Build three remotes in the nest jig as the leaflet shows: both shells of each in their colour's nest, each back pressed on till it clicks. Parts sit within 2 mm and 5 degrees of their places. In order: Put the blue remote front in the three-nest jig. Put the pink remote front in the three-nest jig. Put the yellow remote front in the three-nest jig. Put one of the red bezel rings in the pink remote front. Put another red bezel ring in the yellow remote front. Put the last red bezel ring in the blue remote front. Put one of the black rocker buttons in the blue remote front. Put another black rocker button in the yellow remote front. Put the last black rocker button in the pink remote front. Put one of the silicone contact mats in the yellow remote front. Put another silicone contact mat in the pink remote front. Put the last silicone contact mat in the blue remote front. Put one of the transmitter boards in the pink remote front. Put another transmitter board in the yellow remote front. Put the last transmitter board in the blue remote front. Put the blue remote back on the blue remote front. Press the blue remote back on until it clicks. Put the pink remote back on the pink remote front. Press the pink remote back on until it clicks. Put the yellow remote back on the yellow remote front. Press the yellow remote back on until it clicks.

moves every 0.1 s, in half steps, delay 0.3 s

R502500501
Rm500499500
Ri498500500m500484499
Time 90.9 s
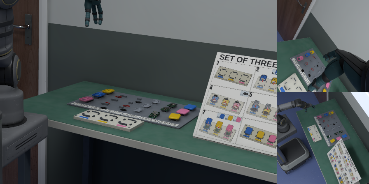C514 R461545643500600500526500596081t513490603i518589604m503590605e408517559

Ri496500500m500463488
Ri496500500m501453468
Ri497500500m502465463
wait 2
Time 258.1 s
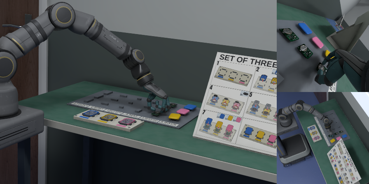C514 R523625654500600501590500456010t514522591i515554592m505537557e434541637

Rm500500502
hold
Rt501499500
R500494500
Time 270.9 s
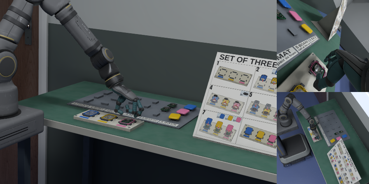C514 R496620624500600500589500454026t513513590i513566591m505537562e414520626

R581498607t500509498i501490498m500500498
R587500613502500501500t500499500i500499501m500500501
R588502616t500497501i499504502
R588502616i499506501
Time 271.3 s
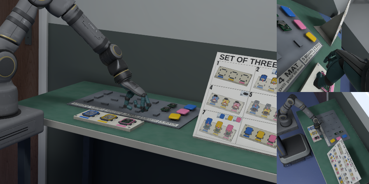C514 R504618634500600499589500454021t513516590i514562590m505537562e418523629

R588504616
R585506612i500501500
R574512597
R558516576
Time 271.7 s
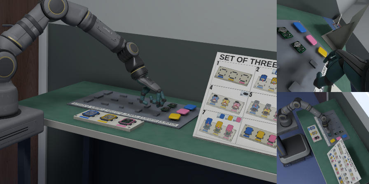C514 R518618652499600499589500454022t513515591i513563591m505537563e428534636

R537518549
R520514527
hold
R503504503
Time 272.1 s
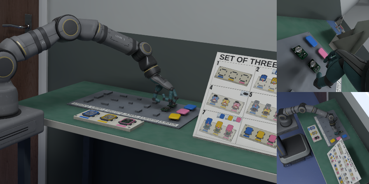C514 R530620667499600500588501453023t513515591i513564592m505537563e438551641

hold
hold
R501510498
R501518498501500498500
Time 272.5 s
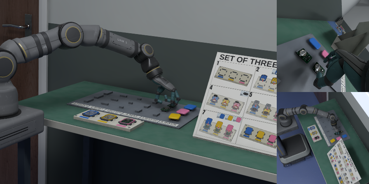C514 R531622670500600500589500454023t513515591i513564592m505537563e440557641

R501524498
R500520500
R500514500
hold
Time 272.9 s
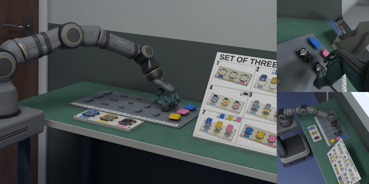C514 R531624669500600500589500454023t513515591i513564592m505537563e440558642

hold
hold
hold
Rt501505500i501495500
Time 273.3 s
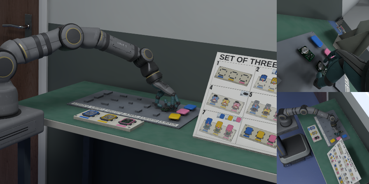C514 R531626669501600500589500454023t513515591i513564592m505537563e441558642

R500498500
Ri501495500
Rt500503500i500495500
Ri500495500
Rt500502500i500495500
Rt500499499i500499499m500500499
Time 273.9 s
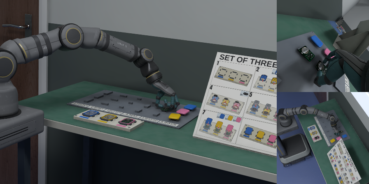C514 R531626669501600500589500454016t514519591i514559592m505537563e441558642

Rt500502498i500497498m500500497
hold
Rt501504499i501496499m500500497
R500498500m500500497
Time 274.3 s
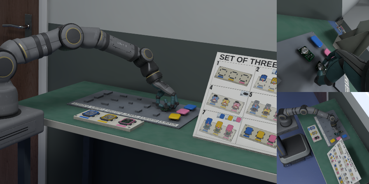C514 R531626669501600500589500454014t514520591i514555592m505537563e440558642

R500496500t500503499
R500496500m500500497
R500494500
R500492500
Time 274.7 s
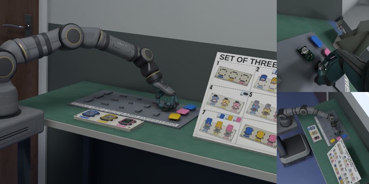C514 R531626669501600500589500454013t515521590i515556592m505537559e441558642

R500490500m500500498
hold
R500494500
hold
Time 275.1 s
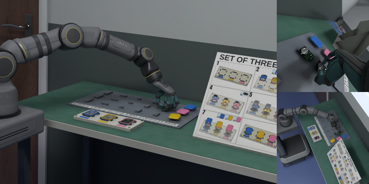C514 R531625669501600500589500454013t515521591i515556592m505537556e440558642

hold
hold
R500494500
R498486499
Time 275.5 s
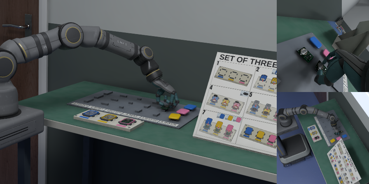C514 R531624669501600500589500454013t515521591i515556592m505537554e440558642

R496476499t499502499
R491470495
R475472482
R453478467
R430486449
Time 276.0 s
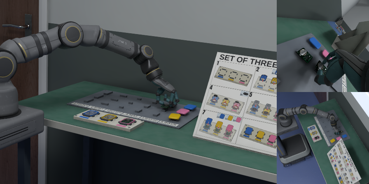C514 R531623669501600500589500454013t515521591i515556592m505537554e440556642

R411492435e436396477
R401496429
R396498425499498502500
R396500425
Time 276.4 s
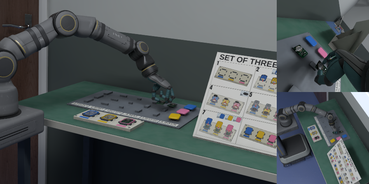C514 R527619666501600500589499454013t514521591i515556592m505537554e435546641

R394500425
R394500425
R396500425
R396502425
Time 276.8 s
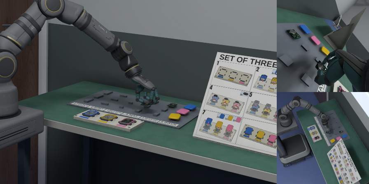C514 R510618654501600501589499455013t514521591i515556592m505537554e423531636

R401504429
R412508438
R431514452
R457514468
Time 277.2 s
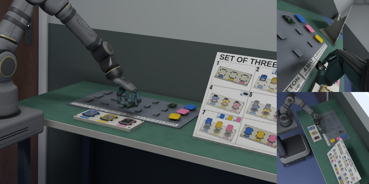C514 R495618643501600501589499455013t514521591i515556592m505537554e412521630

R477514482
hold
hold
hold
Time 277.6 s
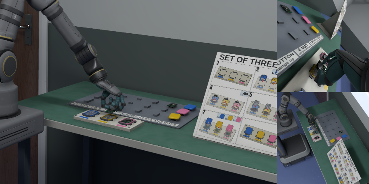C514 R481620633500600501589500455013t514521591i515556592m505537554e405516624

hold
R502508501499498502500i501494497m500500501
R500516500
R500520500
R500516500
